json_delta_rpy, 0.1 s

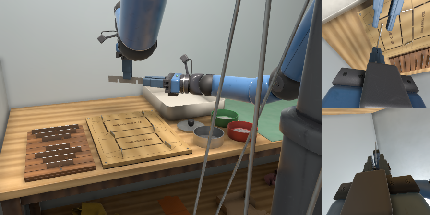R 623 71 144, 50 86 0, -86 50 1, 20. L 661 134 160, 0 0 -100, -87 50 0, 1. Base. Camera -406 377 446, 88 -31 -35, -33 -94 1

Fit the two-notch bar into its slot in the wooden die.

{"right": {"grip": 0.30}, "left": {"grip": 0.00}}
